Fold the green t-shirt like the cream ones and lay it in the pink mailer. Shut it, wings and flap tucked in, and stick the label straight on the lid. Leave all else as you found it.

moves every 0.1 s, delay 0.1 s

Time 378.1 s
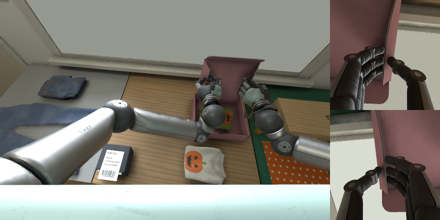C558 R589619362512526596401500513003t500487644i523509646m500508645r477506645e638573250 L544619369511526596401500511004t500513645i523490646m500492645r477493645e461593306 E500557

R503499497500497500500t500499499i500502500m500503500r500504500 L494498497500502500500t500501499i500498500m500497500r500497500
R503498497500497500500t500496500i500504501m500505501r500506501 L494498497500502500500t500504500i500496501m500495501r500494501
R504499497500498500500t500497500i500503500m500504500r500505501 L494499498500503500500i500497500r500496501
R504498497500498500500t500492501i500507501m500508501r500508502 L494499498t500506499i500494500m500493501r500493501
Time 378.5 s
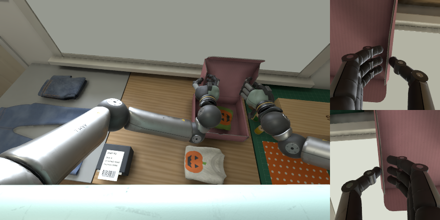C558 R591619361508526596400500509011t500483644i523513646m500512646r477511645e640568248 L542619368514526595401500515012t500517645i523487646m500487645r477488645e457593307 E500557

R503499497500497500500t500495500i500504500m500504500r500505501 L494499498500502499500t500503500i500497500m500496501r500496501
R503499497t500493500i500506500m500506501r500506501 L494499498501502499500t500506500i500495501m500494501r500494501
R504499498500498500500t500495500i500503500m500503500 L495499499501502500500i500497500
R503498498t500493500i500506500m500506500r500506500 L495499499500502500500t500507499i500494500m500494500r500494500
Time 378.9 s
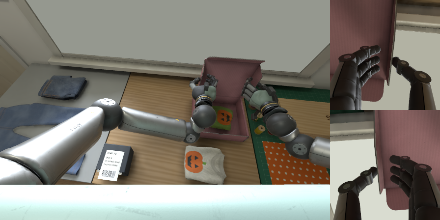C558 R593619360505526596400500505025t500476645i523519646m500518646r477518646e641564246 L540619368518526595402501518023t500522645i523482646m500481647r477482646e452594307 E500557

R502498498500498499500t500490499i500508500m500508500r500508500 L495499498500502500500t500510499i500492500m500492500r500492500
R501497493t500493500i500509500m500509500r500509500 L495498493499502500500t500512499i500490500m500491500r500490500
R500496487499498500500t500497500m500507500r500507500 L495496488499502501500t500506500
R500494483498497500500 L495494483498503501500t500501501r500496500
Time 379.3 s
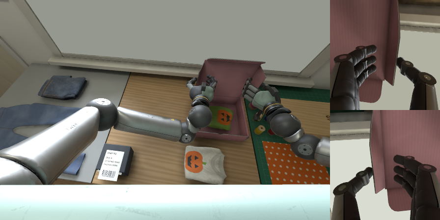C558 R594619360503526596400500503039t500468644i523525646m500525646r477525647e642561245 L538619368520526594402500521038t500530644i523475647m500475647r477475647e448594308 E500557

R500494481498496500500 L494494481498504500500t500498501
R499493479497496500500t500501500 L493493480498504500500
R499493479497496500500 L494493479498504501500e500486508
R499494479498496500500 L496493479497503501500e506462520
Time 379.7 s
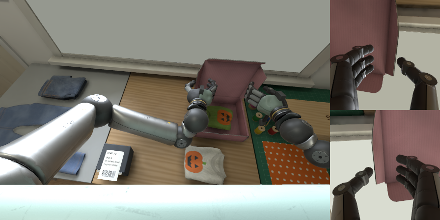C558 R595616352498530595400500497046t500467645i523530646m500530646r477530647e644551241 L536617360525529592404500527046t500533645i523469647m500470647r477470647e445592310 E500557

R500495480498497500500 L495494481497503501500e508445525
R500494483498497500500 L493494484498502501500e506452519
R499495486498497499500 L493496485498502501500e503470510
R499497490 L496497489
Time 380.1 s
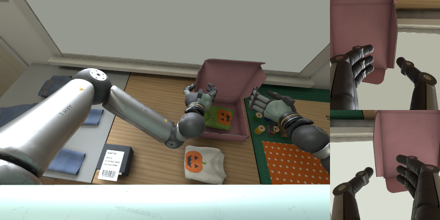C558 R595614344493533594400500492045t500467645i523530646m500531646r477530647e644540238 L534615352529533590405500531045t500533645i523469647m500470647r477470647e448572319 E500557

hold
L499499498
R499499500
hold
